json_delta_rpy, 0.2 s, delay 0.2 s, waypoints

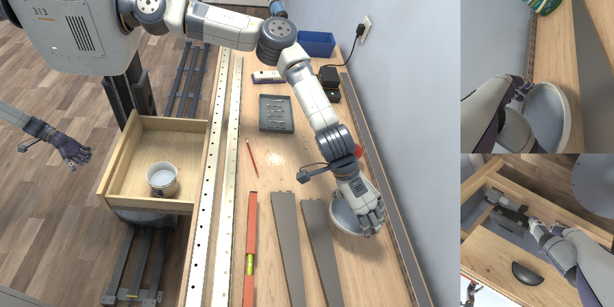R 184 -124 764, 32 89 32, 10 30 -95, 0, tips 64 95 80, 23 80 105, 5 84 111, -13 78 106, -32 69 91. L 478 786 960, -12 28 -95, -87 -49 -4, 96, tips 15 15 121, 21 -112 121, 4 -112 123, -12 -104 122, -28 -103 103. Base. Camera 821 453 1602, -63 0 -78, -5 100 4

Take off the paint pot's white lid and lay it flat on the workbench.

{"right": {"position": {"x": 0.0, "y": 0.0, "z": 0.2}, "rotation": {"roll": 0.3, "pitch": -0.5, "yaw": 0.4}, "thumb": {"thumb_x": -0.5, "thumb_y": 0.6, "thumb_z": -0.4}, "index": {"index_x": 0.0, "index_y": -0.3, "index_z": -0.4}, "middle": {"middle_x": -0.3, "middle_y": 0.0, "middle_z": 0.5}, "ring": {"ring_x": 0.0, "ring_y": -0.5, "ring_z": -0.3}, "little": {"little_x": 0.1, "little_y": 0.2, "little_z": 0.4}}, "left": {"position": {"x": 7.2, "y": 47.6, "z": -42.7}, "rotation": {"roll": 0.2, "pitch": -0.4, "yaw": 4.0}, "thumb": {"thumb_x": -1.0, "thumb_y": -5.2, "thumb_z": 1.0}, "index": {"index_x": -0.4, "index_y": 6.6, "index_z": 2.3}, "middle": {"middle_x": -0.6, "middle_y": 4.8, "middle_z": 0.9}, "little": {"little_x": 0.0, "little_y": -0.2, "little_z": 0.3}}}
